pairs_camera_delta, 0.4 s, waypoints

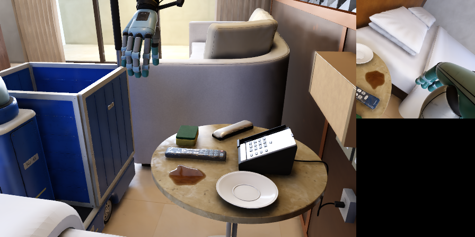R -85 -157 887, 2 92 40, -20 39 -90, 114, tips 18 -13 147, 25 124 148, 5 125 149, -15 125 145, -33 123 122. Camera 1013, -2 -92 -40

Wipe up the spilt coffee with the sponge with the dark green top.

position x=+13 y=+15 z=+11 rotation rx=-0.1 ry=-4.2 rz=-1.8 grip=-10 thumb thumb_x=+0 thumb_y=+9 thumb_z=+1 index index_x=+0 index_y=-9 index_z=+1 middle middle_x=+0 middle_y=-9 middle_z=+0 ring ring_x=+0 ring_y=-9 ring_z=+0 little little_x=+0 little_y=-7 little_z=+4
